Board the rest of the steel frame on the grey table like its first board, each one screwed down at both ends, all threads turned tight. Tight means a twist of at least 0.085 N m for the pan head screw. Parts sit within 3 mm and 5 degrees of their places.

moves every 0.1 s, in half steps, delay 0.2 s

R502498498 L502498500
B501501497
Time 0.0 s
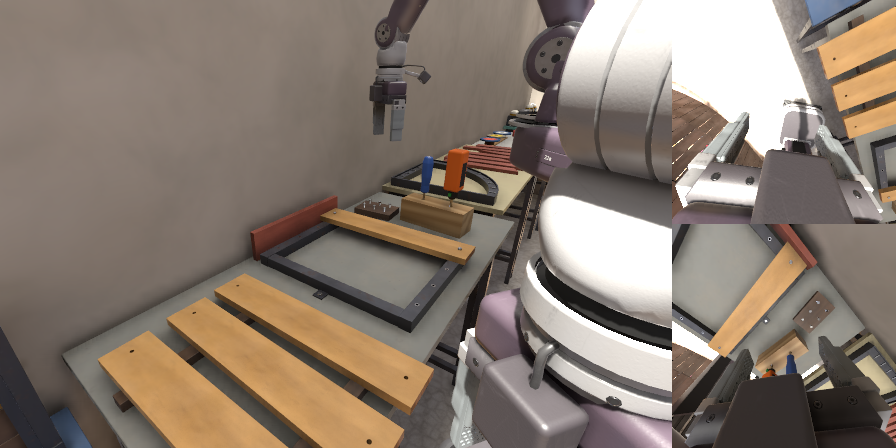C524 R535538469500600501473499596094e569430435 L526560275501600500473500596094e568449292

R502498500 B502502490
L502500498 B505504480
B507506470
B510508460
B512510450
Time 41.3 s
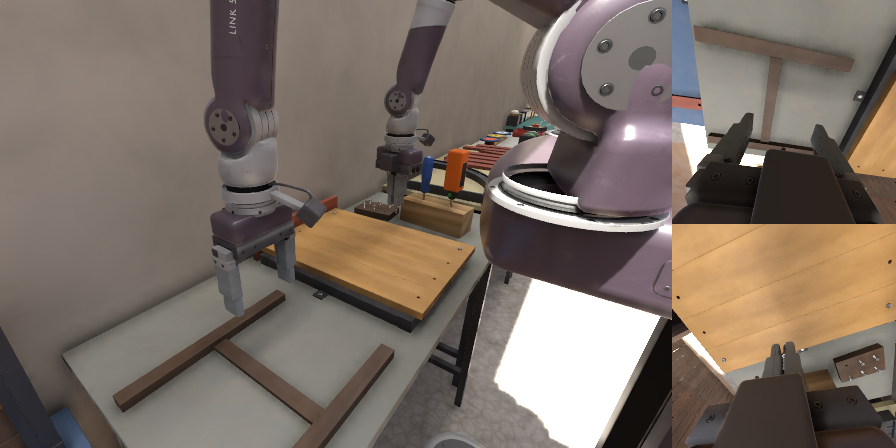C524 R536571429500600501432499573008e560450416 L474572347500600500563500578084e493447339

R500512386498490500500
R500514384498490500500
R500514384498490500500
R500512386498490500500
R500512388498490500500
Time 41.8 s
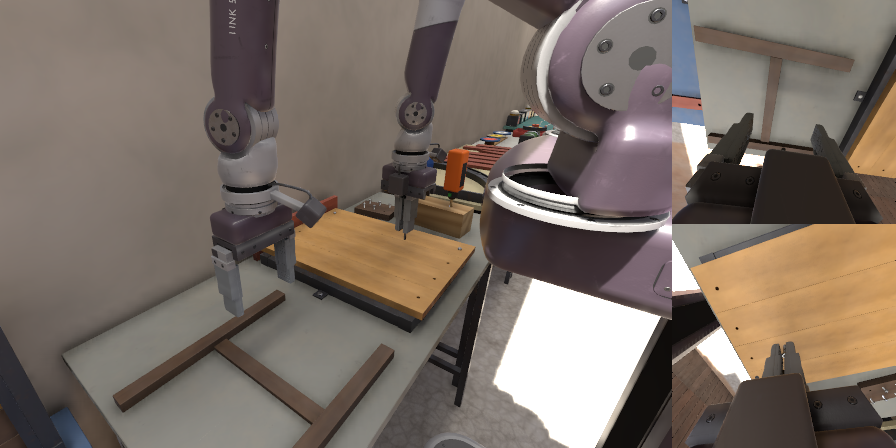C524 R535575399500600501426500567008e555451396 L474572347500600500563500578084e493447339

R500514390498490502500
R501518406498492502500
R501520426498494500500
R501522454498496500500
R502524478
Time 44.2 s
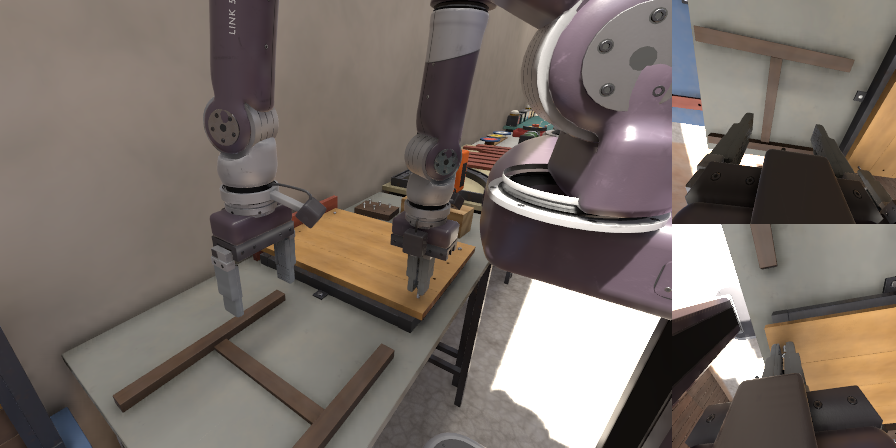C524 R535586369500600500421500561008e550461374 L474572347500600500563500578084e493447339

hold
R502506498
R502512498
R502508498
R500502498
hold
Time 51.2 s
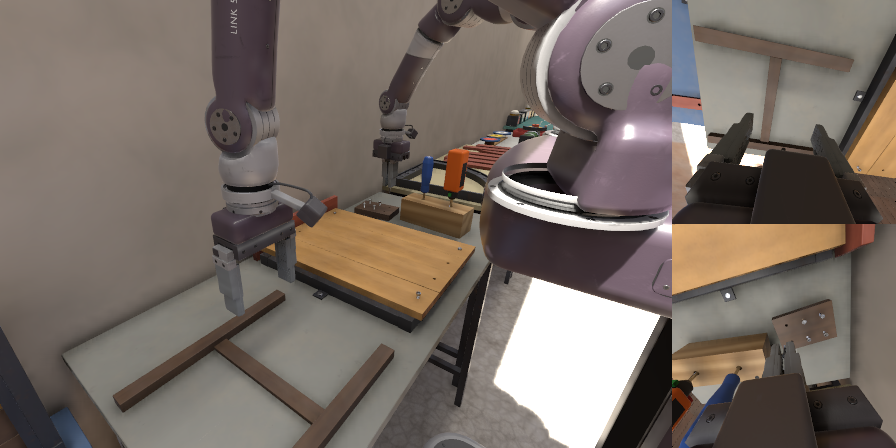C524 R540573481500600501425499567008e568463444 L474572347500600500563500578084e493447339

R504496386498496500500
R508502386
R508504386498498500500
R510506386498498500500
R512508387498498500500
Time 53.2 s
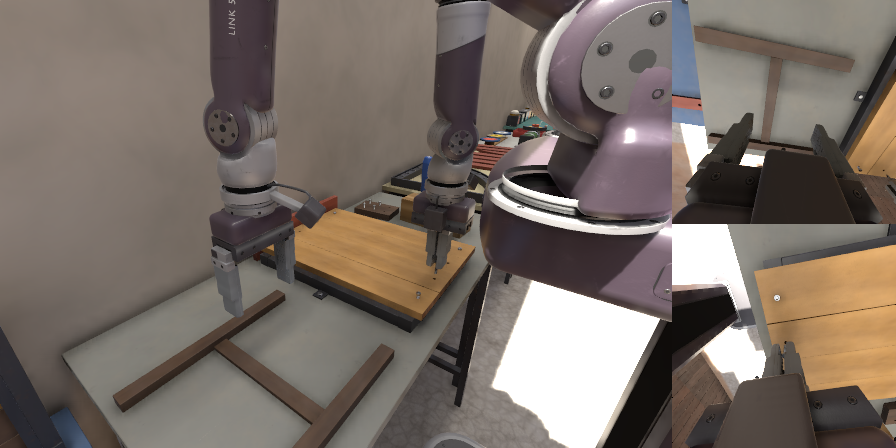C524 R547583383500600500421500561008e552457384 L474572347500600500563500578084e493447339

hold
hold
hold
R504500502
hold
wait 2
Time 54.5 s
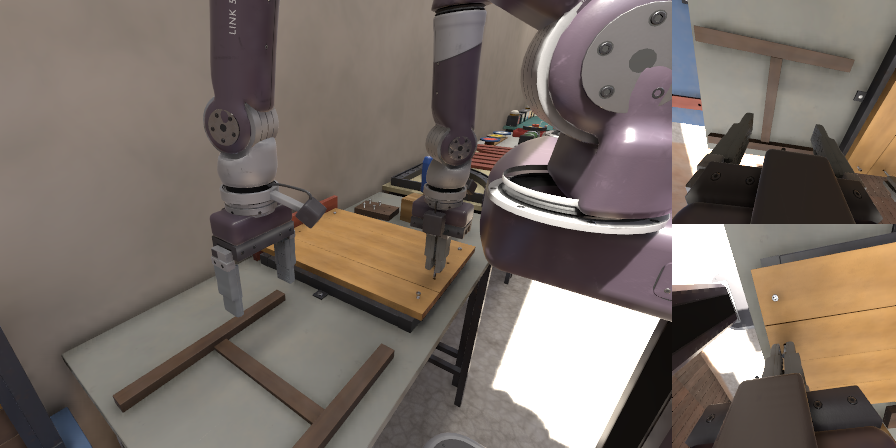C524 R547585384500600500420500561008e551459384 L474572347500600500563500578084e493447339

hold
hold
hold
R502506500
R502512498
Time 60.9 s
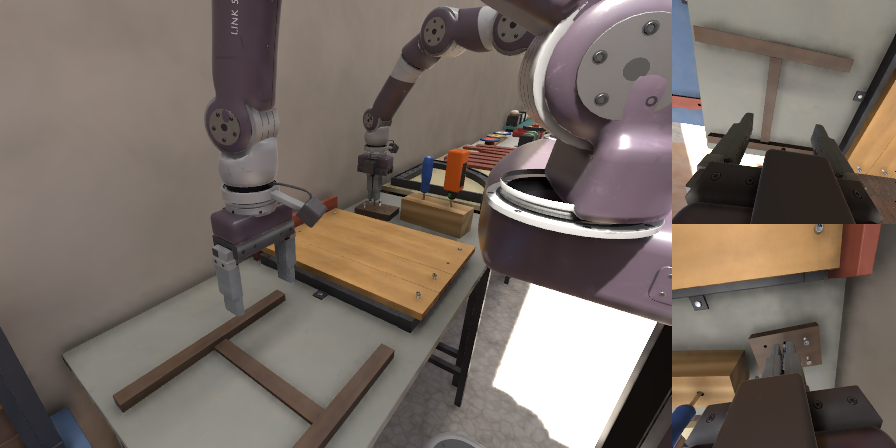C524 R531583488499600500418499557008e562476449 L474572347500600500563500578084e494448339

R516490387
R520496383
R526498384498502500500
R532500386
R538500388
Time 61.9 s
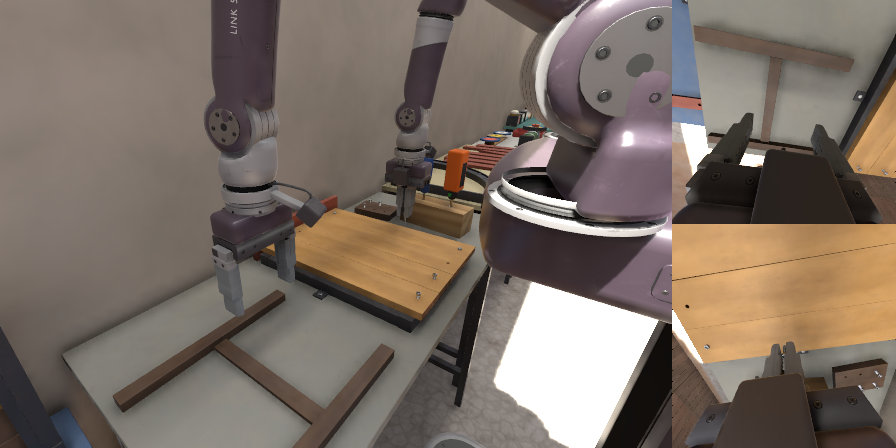C524 R545579431499600501419499559008e559454422 L474572347500600500563500578084e493447339

R548500393498502498500e485494433 Le504500498
R545498397e481496426
R538502411e485504431
R533510428e482512443
R521518455498502502500
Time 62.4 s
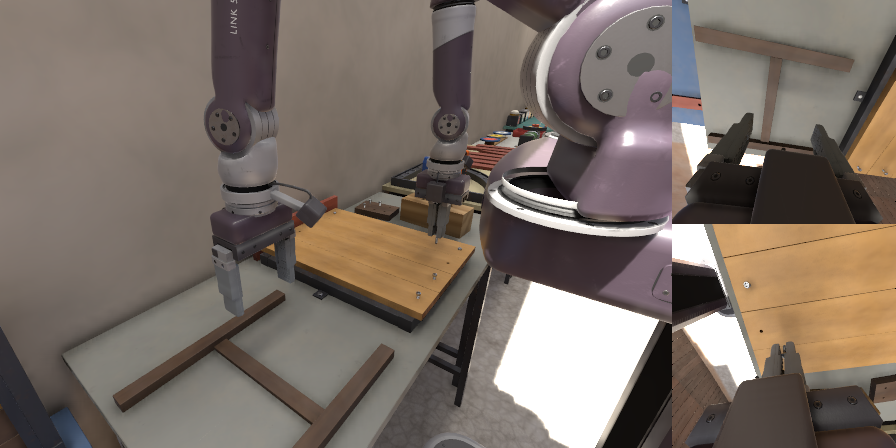C524 R556580404500600501420500560008e556453404 L474572347500600500563500578084e493447339

R511522481
R504514494
R504504498500500500500
hold
hold
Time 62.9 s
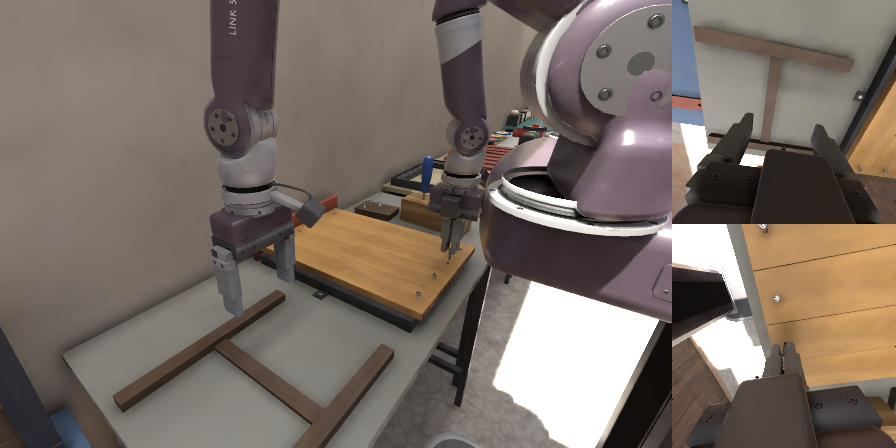C524 R558583398499600500420500560008e552457399 L474572347500600500563500578084e493448339

R500506502
R500512504
R500512504
R500508502
R502508500
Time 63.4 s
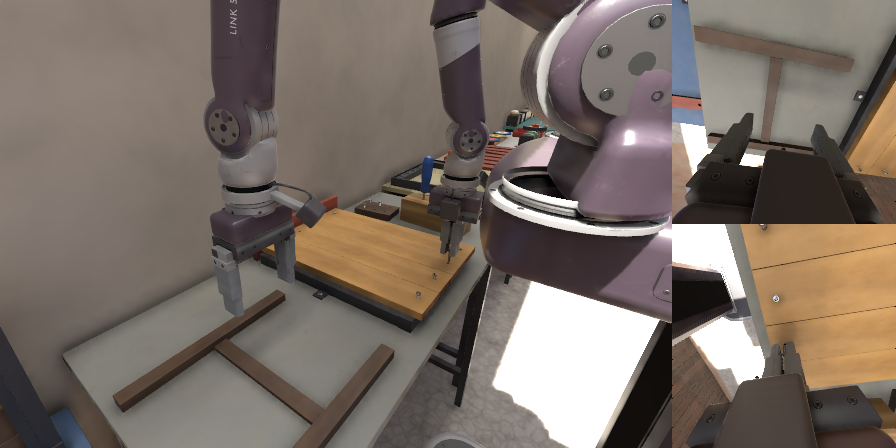C524 R558585399500600500420500560008e551459400 L474572347500600500563500578084e493448339

R502508500
R502504500
hold
hold
hold
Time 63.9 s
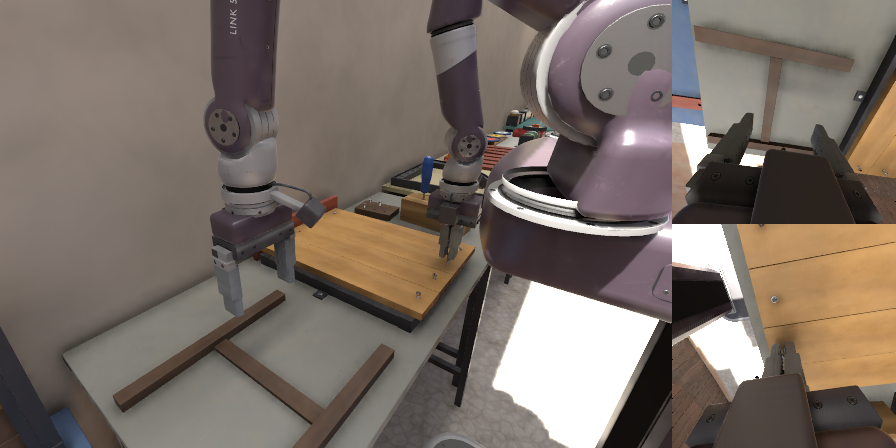C524 R558587399500600500420500560008e550461400 L474572347500600500563500578084e493448339

R502506498
R502512498500500500510
hold
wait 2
R502496500
R500480504
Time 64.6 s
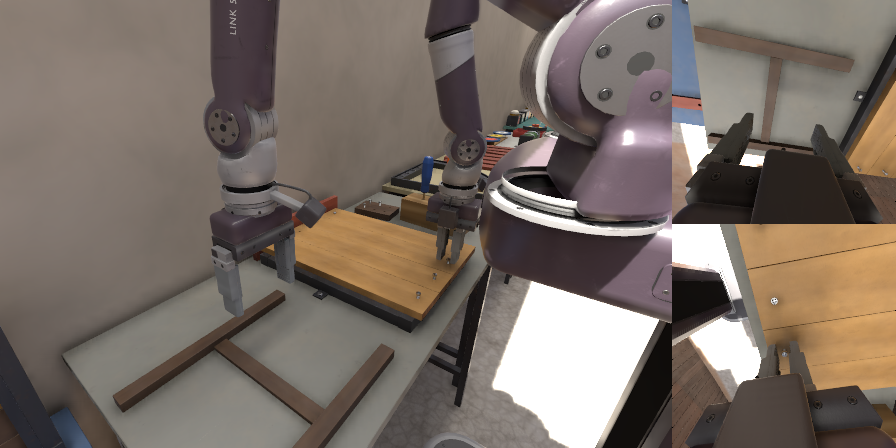C524 R558589399500600500420500560018e549463400 L474572347500600500563500578084e493448339

R497462516500502500500
R485462547500508500500
R474472580500516500500
R465480600500520500500
R463484604500520500500
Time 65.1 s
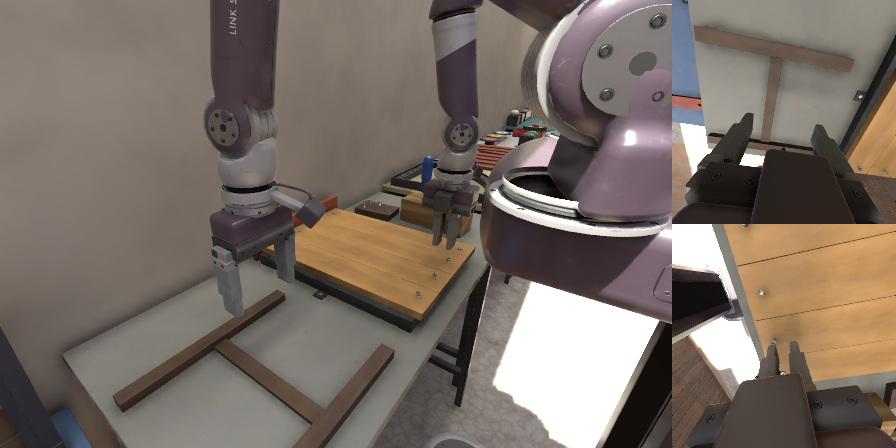C524 R555582408500600500424500565018e555455408 L474572347500600500563499578084e493448339

R463486602500520500500e511494567 Le502500500
R463488602500520500500e510498563
R463488604502520500500
R464488608502520500500
R464488608502518500500
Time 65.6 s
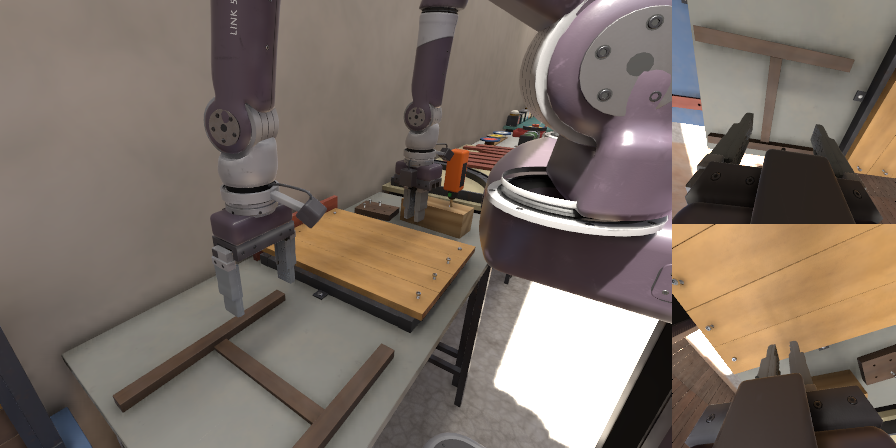C524 R545578435500600500437500578018e559453425 L474572347500600500563500578084e493447339

R466488606502514500500
R468490608502514500500
R468492608502516500500
R472496608502520500500
R476498609502522502500
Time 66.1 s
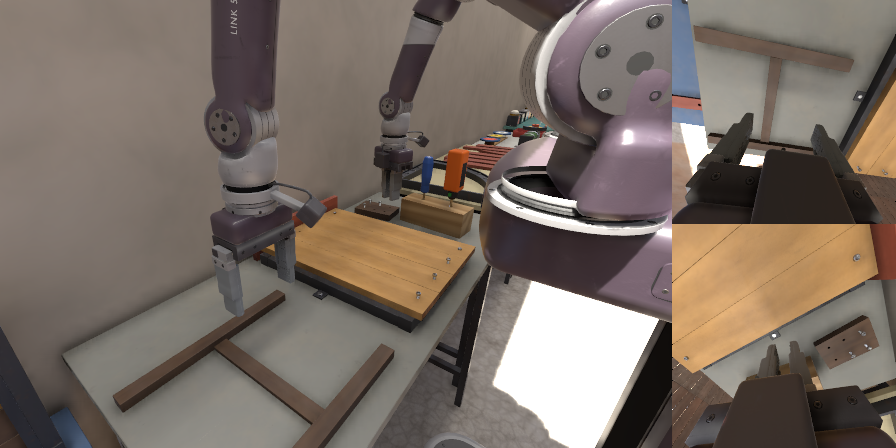C524 R536575463500600500449500586018e562459438 L474572347500600500563500578084e493447339

R483504603497524510500
R491512598495526516500
R508524587495526520500
R521536574497524520500
R522546556497518514500
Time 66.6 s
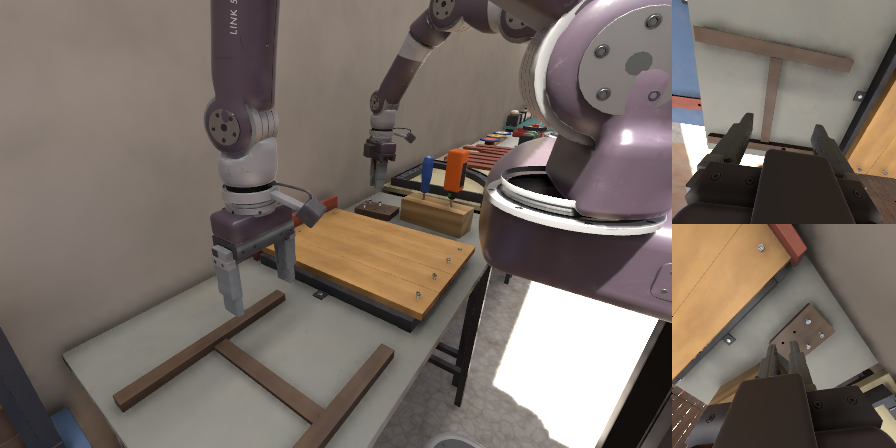C524 R533578490491600496469501595018e567472451 L474572347500600500563500578084e493447339

R517550539499510510500
R511544521
R506532506502502502500
R502516498
hold
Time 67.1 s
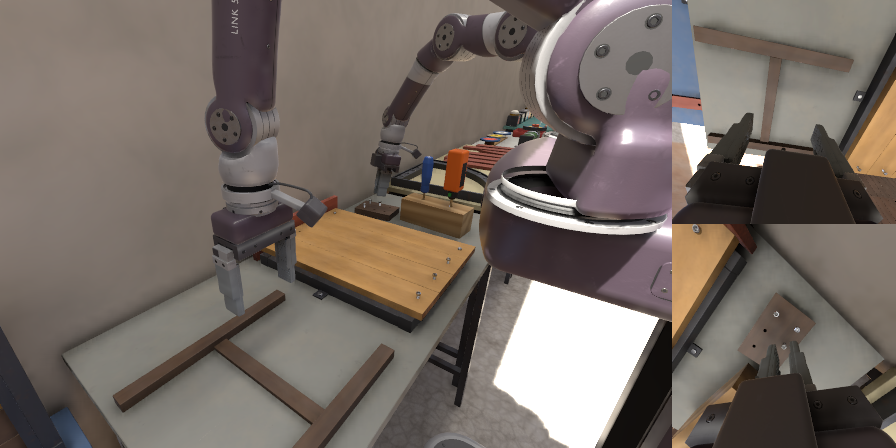C524 R537589499483599496477500597018e571483458 L474572347500600500563500578084e493447339

hold
hold
R500508498
R500518496
R500520496
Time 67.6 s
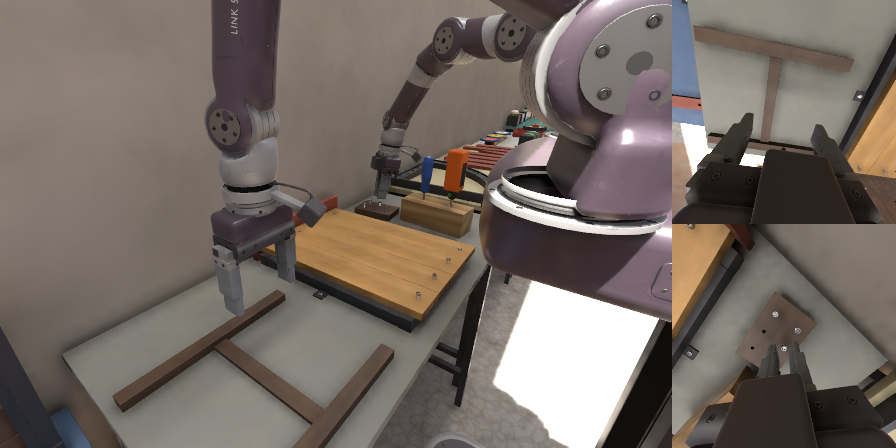C524 R537590499483599496478500597018e571484458 L474572347500600500563500578084e493447339

R502516498
hold
hold
hold
R500498498500500500482
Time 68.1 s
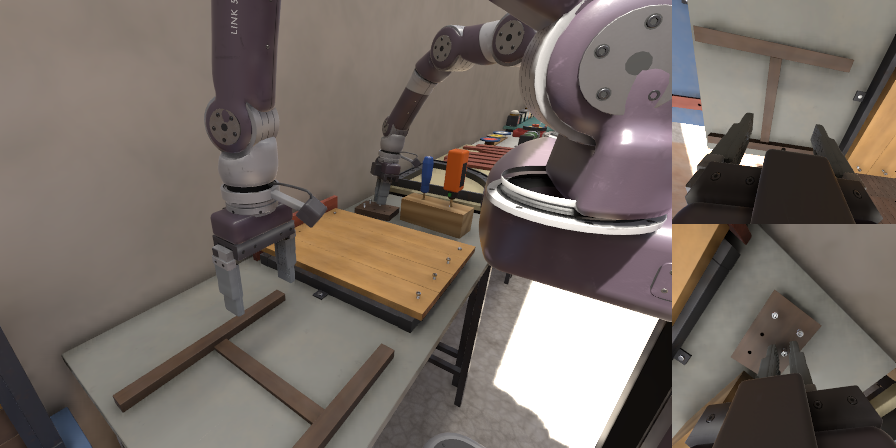C524 R537594499483599496478500597018e571487459 L474572347500600500563500578084e493447339

hold
hold
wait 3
R502482498
R500462498500502500500
R498438496500510500500
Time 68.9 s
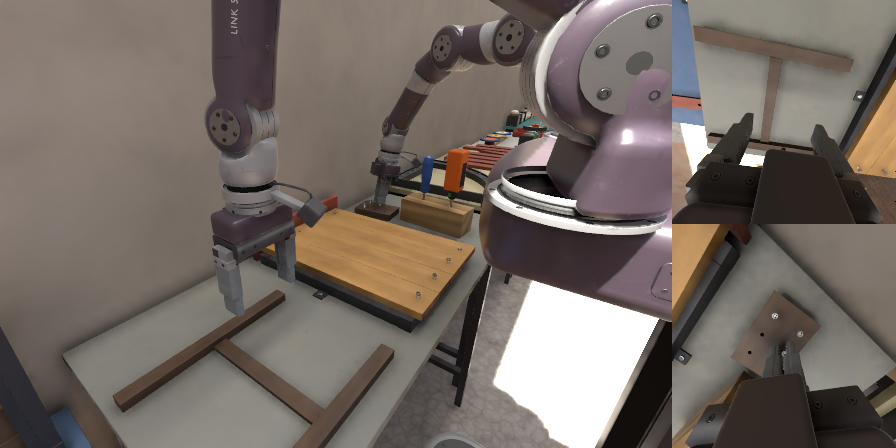C524 R537594499483599496478500597008e571486459 L474572347500600500563500578084e493447339

R493424491500516500500
R470426470500522500500
R446440444498524500500
R431454429498528500500
R425466422500530500500
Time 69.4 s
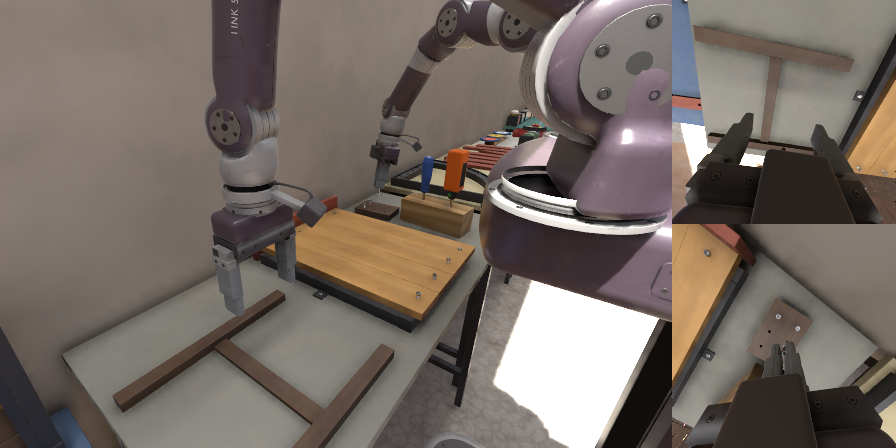C524 R532577495483598499491499600008e568471452 L474572347500600500563500578084e493447339

R423478420500530500500
R423488422500528500500
R421494420498528500500
R421500420500524500500
R421504422500522502500
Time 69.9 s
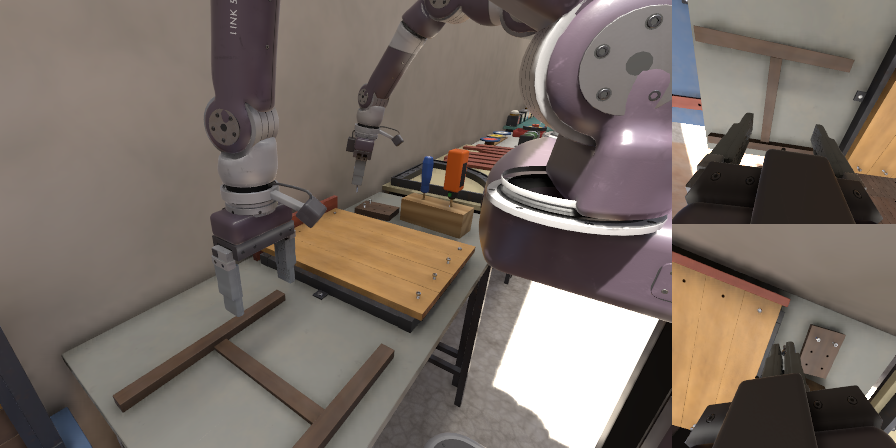C524 R512571475484599503517499599008e556465438 L474572347500600500563500578084e493447339

R421508422500522502500
R423512420500520500500
R423514420500520500500
R423514422500522502500
R423514422500524502500
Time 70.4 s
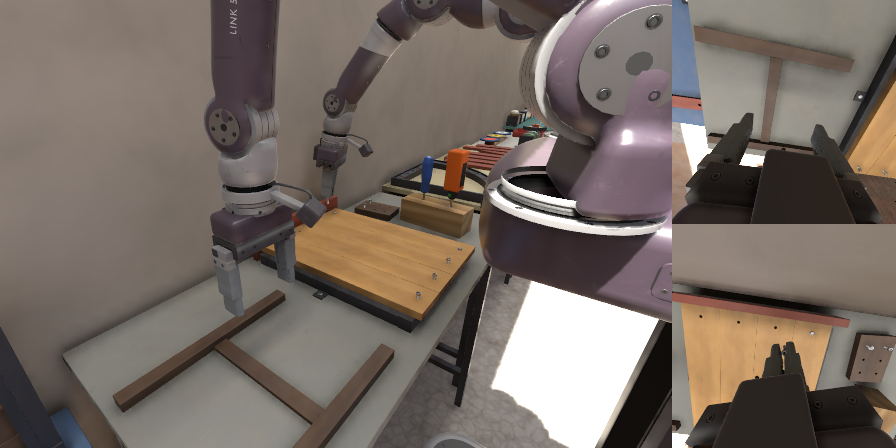C524 R491573454485599507537499593008e543471424 L474572347500600500563500578084e493447339

R425514422500524502500
R429514427500524502500
R438518437500520502500
R451520450500516502500
R472522472500510502500
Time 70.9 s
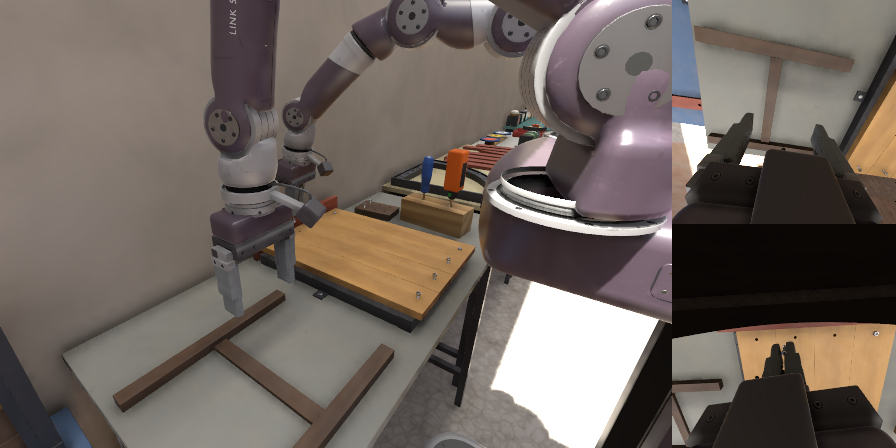C524 R471577434486599510556499583008e533484411 L474572347500600500563500578084e493447339

R491522489
R500514498
R504504500
hold
hold
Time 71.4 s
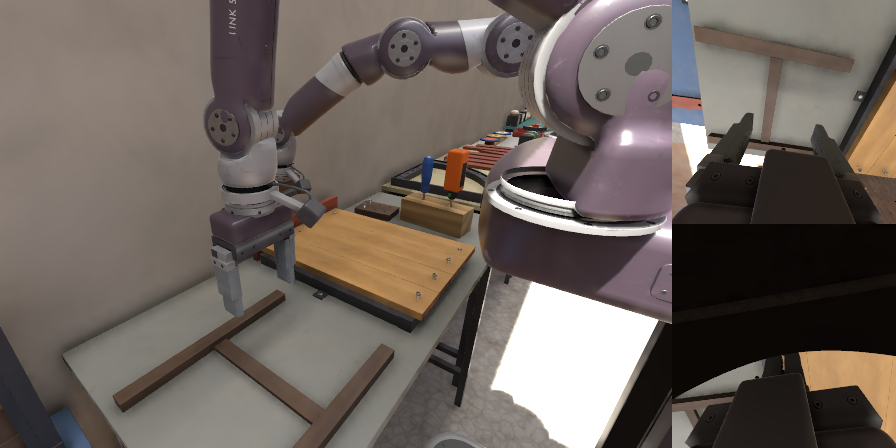C524 R465583428486598511561500580008e532491408 L474572347500600500563500578084e493447339

hold
hold
R504498502
hold
R504498502
hold
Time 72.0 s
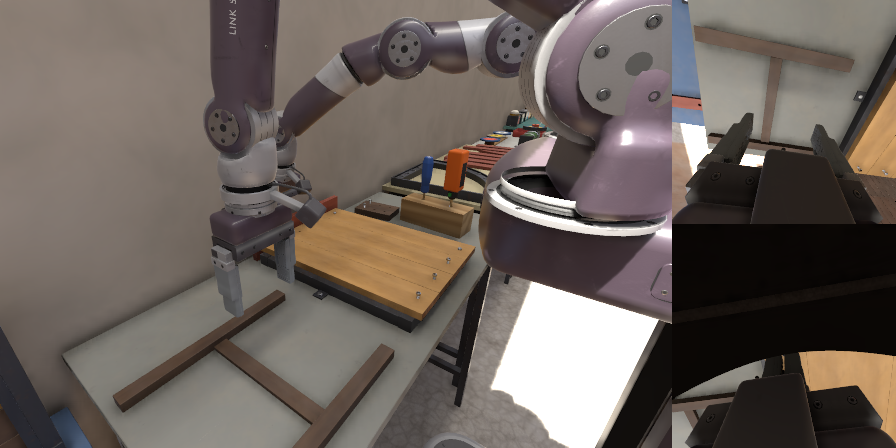C524 R465583428486598511561500580008e532491409 L474572347500600500563500578084e493447339

hold
hold
R502500496
R503502492
R505500492
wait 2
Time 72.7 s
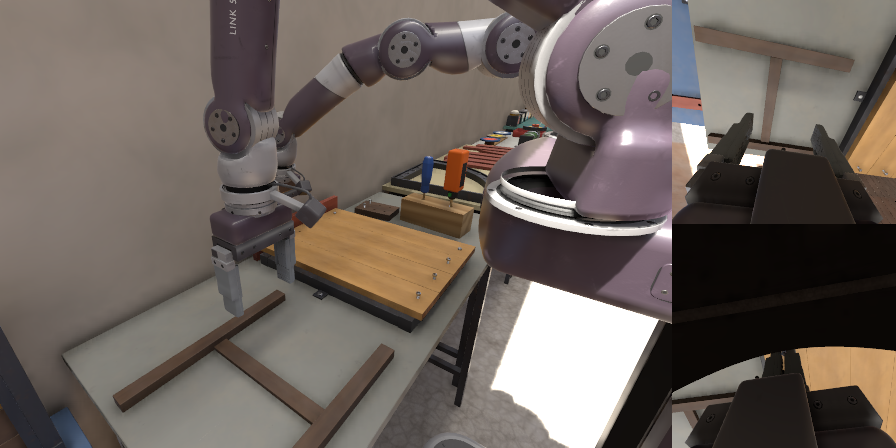C524 R465583428486598511561500580008e531491408 L474572347500600500563500578084e493447339

hold
R502504502
R502508502
R502510502
R502506500
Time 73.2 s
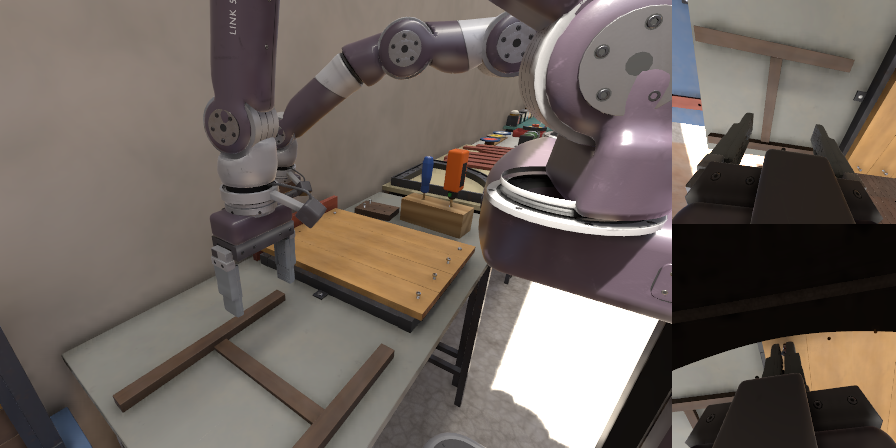C524 R465584427487599511561500580008e531492408 L474572347500600500563500578084e493447339

R504506500
R504508500
R504510500
hold
hold
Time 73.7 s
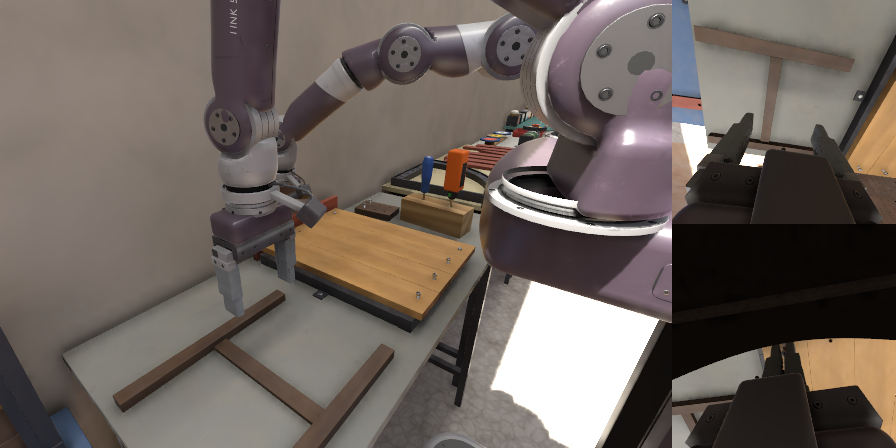C524 R465585428486598511561500580008e531494408 L474572347500600500563500578084e493447339

R504504500
R506498500
R506496500
hold
R504496498
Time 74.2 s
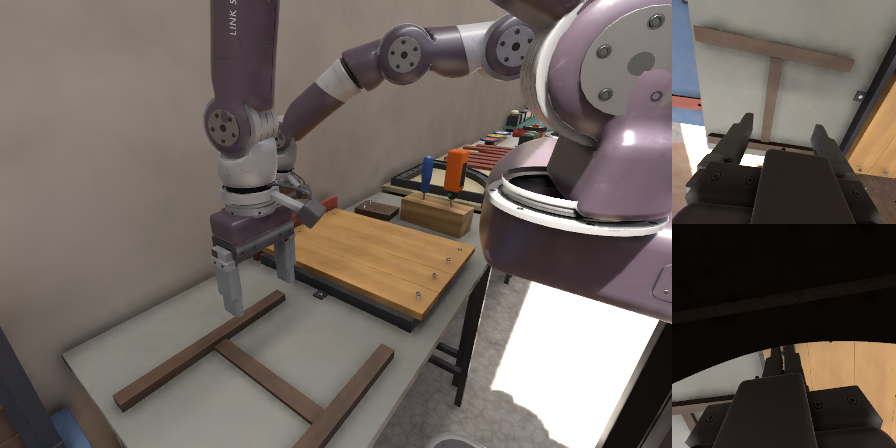C524 R465585428486598511560500580008e531493408 L474572347500600500563500578084e493448339

hold
hold
hold
R504496500
R504494498
R504498498
